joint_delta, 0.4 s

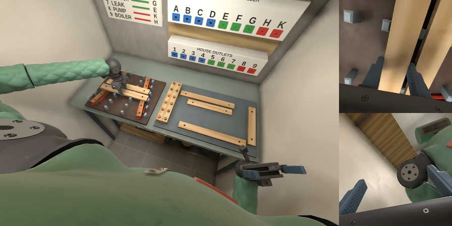R joints -33 4 0 133 0 91 21, 270 -245 1220, -19 5 98, -39 91 -12, 110. L joints 39 74 -65 109 69 -72 -55, 602 512 921, 0 0 -100, 100 -1 0, 41. Torso joints 887. Base. Camera 121 27 1631, 50 16 -85, 31 -95 0

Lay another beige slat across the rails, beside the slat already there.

L497497499495498505499490 B500500500
